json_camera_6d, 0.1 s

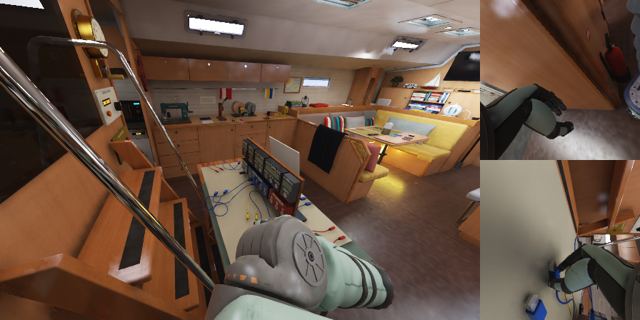R 101 336 798, 9 45 89, -98 -12 15, 4, tips 12 28 105, 12 54 107, 5 36 62. L -239 972 77, -3 88 48, 91 23 -36, 22, tips 12 -22 104, 18 -57 105, 4 -57 105. Base. Head -75 27. Camera 1511, 3 -88 -47
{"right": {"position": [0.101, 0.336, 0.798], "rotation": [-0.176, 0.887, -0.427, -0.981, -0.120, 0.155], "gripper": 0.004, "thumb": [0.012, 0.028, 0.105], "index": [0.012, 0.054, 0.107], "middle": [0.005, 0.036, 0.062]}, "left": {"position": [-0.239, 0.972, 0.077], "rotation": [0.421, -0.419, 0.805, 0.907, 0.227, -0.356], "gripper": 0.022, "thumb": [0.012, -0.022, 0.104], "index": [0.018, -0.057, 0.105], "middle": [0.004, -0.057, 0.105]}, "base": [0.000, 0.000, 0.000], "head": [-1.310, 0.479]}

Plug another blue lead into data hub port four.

{"right": {"position": [0.103, 0.337, 0.800], "rotation": [-0.174, 0.886, -0.429, -0.981, -0.116, 0.158], "gripper": 0.000, "thumb": [0.014, 0.042, 0.100], "index": [0.016, 0.035, 0.100], "middle": [0.005, 0.036, 0.059]}, "left": {"position": [-0.239, 0.972, 0.077], "rotation": [0.420, -0.418, 0.805, 0.907, 0.227, -0.356], "gripper": 0.023, "thumb": [0.012, -0.022, 0.104], "index": [0.018, -0.058, 0.105], "middle": [0.004, -0.057, 0.106]}, "base": [0.000, 0.000, 0.000], "head": [-1.310, 0.479]}
